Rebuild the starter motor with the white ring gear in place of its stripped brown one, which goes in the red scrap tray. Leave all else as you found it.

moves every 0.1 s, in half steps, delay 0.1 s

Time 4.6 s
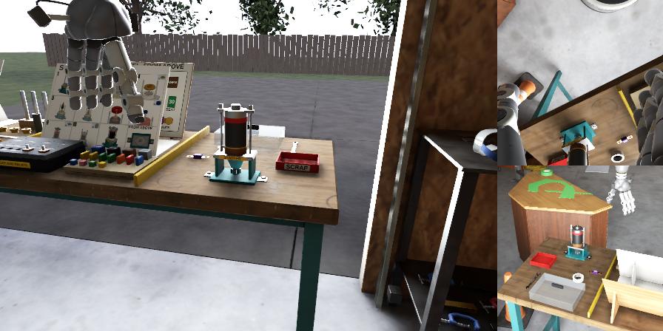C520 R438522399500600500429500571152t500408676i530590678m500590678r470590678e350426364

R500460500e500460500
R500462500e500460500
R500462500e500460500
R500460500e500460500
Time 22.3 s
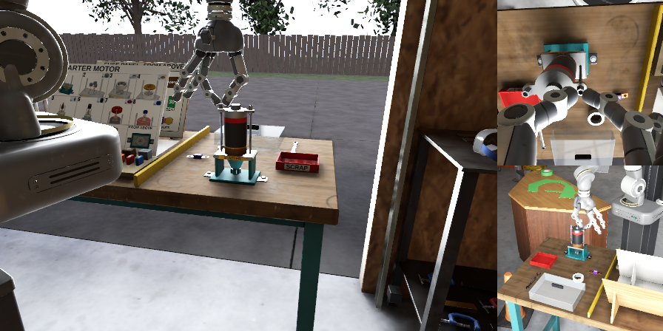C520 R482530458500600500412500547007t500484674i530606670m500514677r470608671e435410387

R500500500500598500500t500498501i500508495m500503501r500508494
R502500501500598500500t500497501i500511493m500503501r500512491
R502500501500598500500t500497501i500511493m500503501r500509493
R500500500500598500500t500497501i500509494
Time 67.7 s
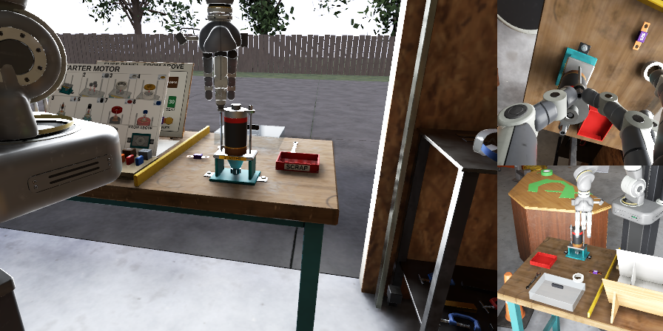C520 R482531458500600500471500596005t500484675i530595676m500512677r470595676e437410387

R503500502501402498500
R502500501500402500500
R503500502500402500500
R503500502500402500500e512502494
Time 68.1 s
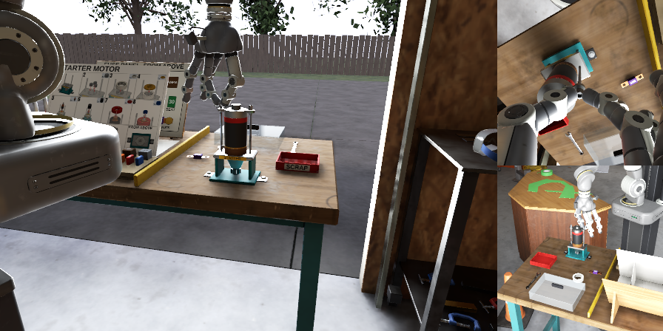C520 R482531458500600500413500550005t500484675i530595676m500513677r470595676e438410386

R502500501500402500500t500507497
R502498501500432500500t500503499m500495498
R500496503t500499500m500499500
R500496503500526500500t500498500m500501500
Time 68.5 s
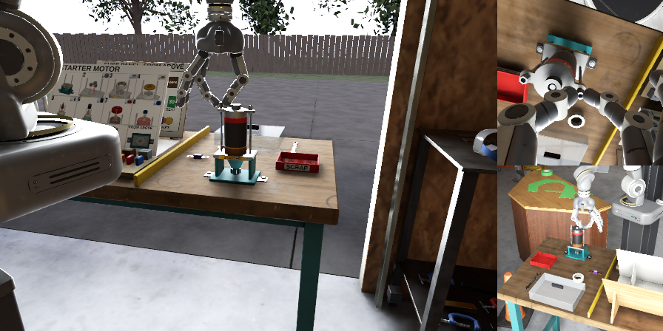C520 R482530458500600500400500493006t500485675i530595676m500514678r470595676e439411385

R500498503500572500500t500496500m500502499
R502500501500594500500m500502499
R500500500500598500500i500502499r500502499
R500500500500598500500
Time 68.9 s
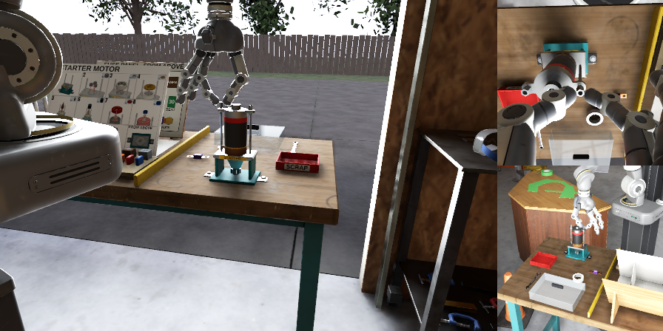C520 R482530458500600500416500554011t500482675i530595676m500516677r470595676e438410386

R500500500500598500500
R501500498500598500500t500498501i500512494m500501501r500512494
R500500500500598500500t500498501i500516491m500502501r500516491
R500500500500598500500i500520488r500516490
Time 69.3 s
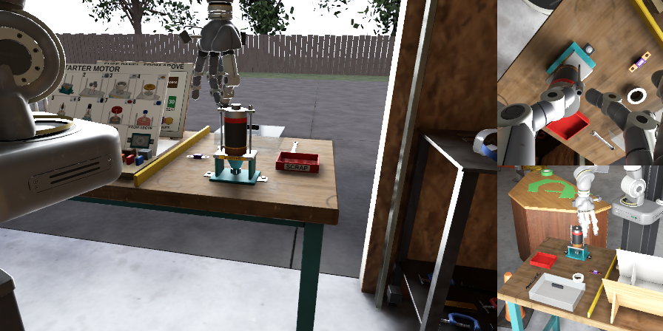C520 R482530458500600500476500597014t500480675i530606670m500518678r470606671e437410387

R500500500500598500500i500517489r500515490
R500500500500598500500i500512491r500513490
R501500498500598500500t500499500
R501500498500598500500i500503497r500504496
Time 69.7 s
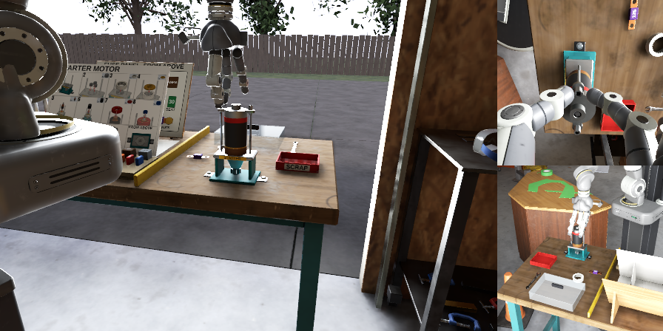C520 R483530458500600500541500591015t500480676i530622659m500518678r470621660e436410387

R500500500500598500500r500503498
R500500500500598500500
R500500500500598500500i500501499
R500500500501598498500
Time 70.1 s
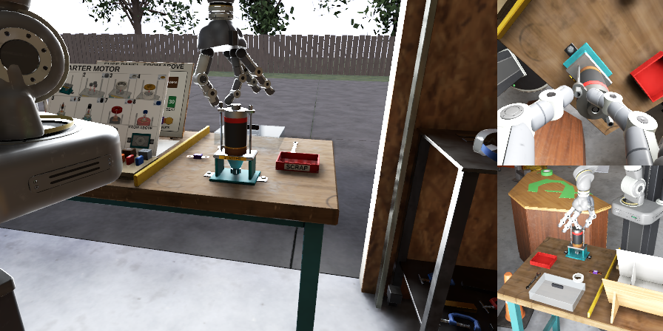C520 R483530458500600499593500538016t500479676i530624657m500518678r470625657e435410388

R498498499501596498500
R500498497500596500500
R501500498500598500500
R501502498500598500500m500502501
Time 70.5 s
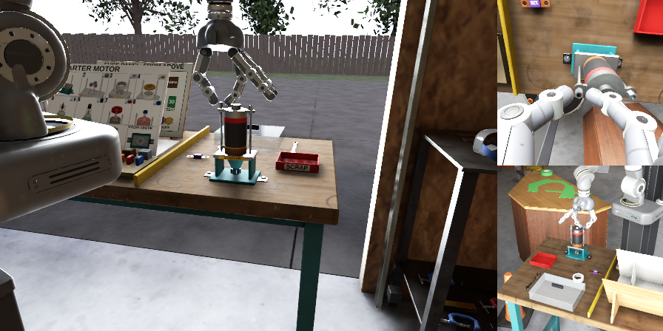C520 R483530458500600500589500455015t500479676i530624657m500517677r470625657e434410388

R500502500500598500500m500503501
R497500500500598500500m500502500
R500500500500596500500m500501500
R500500500500596500500
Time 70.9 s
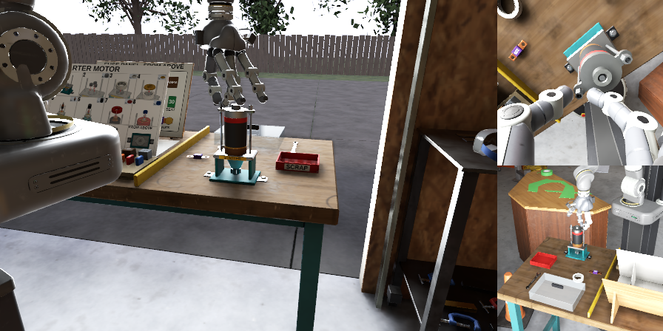C520 R483530458500600500534500406017t500479676i530624657m500520678r470625657e433410389

R500500500500598500500t500504500m500495500
R500502500500596500500
R497504500500586500500t500504500m500495500
R498504499500554500500t500500501m500499500
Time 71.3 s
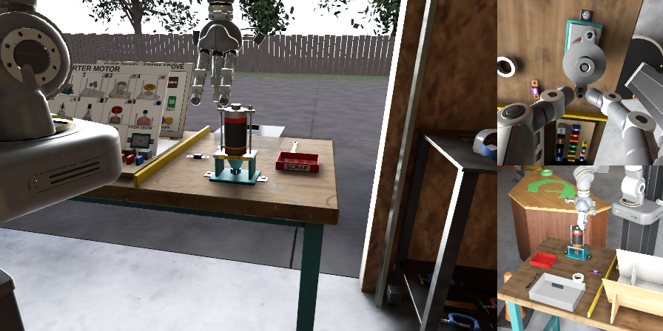C520 R482530458500600500471500404011t500482676i530624657m500516678r470625657e433410389

Rt500502499i500498502m500495498r500499501
Rt500507498i500495505m500489496r500496504
Rt500510496i500493506m500485494r500491507
R502498501498492499500i500492506r500491507
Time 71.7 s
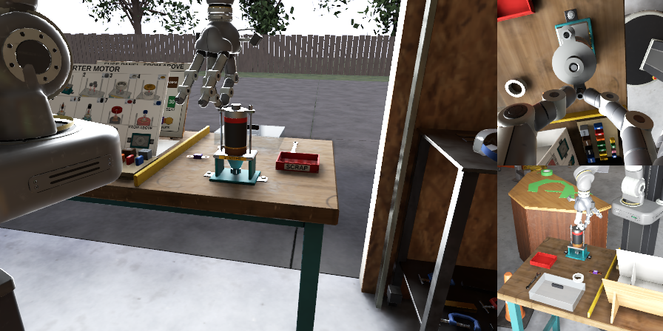C520 R482531458500600500457500410005t500484675i530621661m500513677r470620661e432410390

R502498501500458500500i500492506r500492506
R502500501500420500500i500492506m500486494r500492506
R503498500500404500500i500492505r500492505e509500492
R503498500500402500500i500492505r500492505
